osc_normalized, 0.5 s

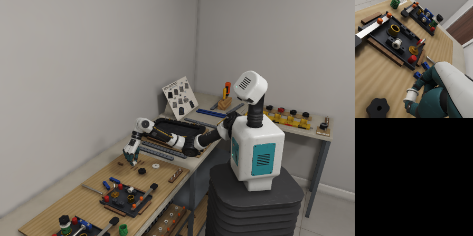R 549 -327 893, 0 -1 -100, 57 82 0, 2, tips 15 35 124, 16 61 124, 6 44 69, -9 40 60, -20 39 55. Base. Camera 487 991 1773, -12 -90 -42, -99 13 2

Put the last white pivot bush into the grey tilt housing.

[-0.003, 0.015, 0.005, 0.000, 0.000, 0.000, 1.00, 0.000, 0.000, 0.000, 0.000, 0.000, 0.000, 0.001, 0.001, -0.027, 0.002, 0.005, -0.016, -0.007, 0.008, -0.020, 0.000, 0.000, 0.000]
